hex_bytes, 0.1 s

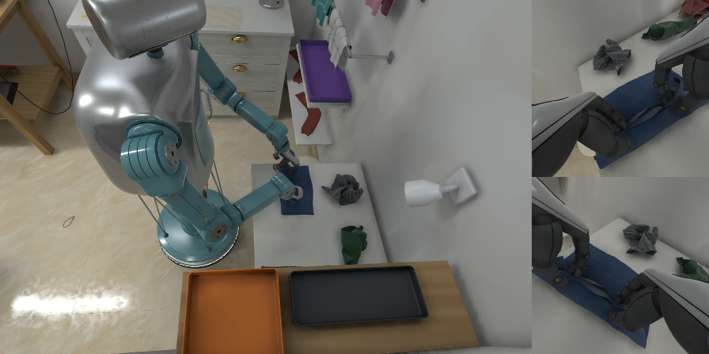R 165 1048 532, -27 93 24, 96 27 6, 12, tips 16 37 123, 21 62 125, 4 66 125. L 164 1044 638, -24 93 -27, -96 -26 -7, 16, tips 15 -31 123, 21 -60 125, 4 -64 125. Base. Camera 1079, 7 86 51, 100 -8 0

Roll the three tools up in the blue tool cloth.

8067E280187C7FF821E9B8008008008007E98008008008007FF8208047878057DFDA27FC81180980080780E800800800800800800
